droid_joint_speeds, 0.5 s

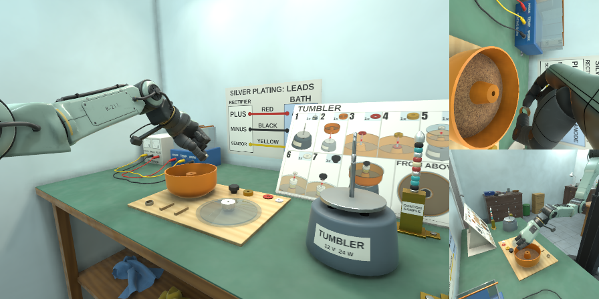R joints -29 22 81 -16 -52 -37, 726 278 115, 54 -39 -74, 57 82 -1, 6, tips 23 38 129, 24 72 131, 8 54 76, -13 51 67. Torso joints 756. Camera 334 -336 272, 59 79 -18, 79 -61 -4

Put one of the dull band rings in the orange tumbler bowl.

[0.00, 0.00, -0.05, -0.01, 0.05, 0.02, 1.00, 0.000, 0.000, 0.000, 0.000, 0.000, 0.000, 0.000, 0.000, 0.000, 0.000, 0.000, 0.000, 0.000]
